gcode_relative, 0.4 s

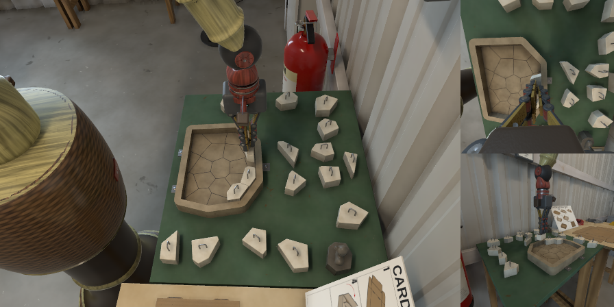R 548 -35 110, 1 0 -100, 97 -25 1, 3. Base. Camera 436 -567 780, 7 60 -80, 97 -23 -9

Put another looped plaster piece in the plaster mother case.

G91 G1 X-0.4 Y0.1 Z-7.7 A0.1 B0.1 C0.3 S0.0
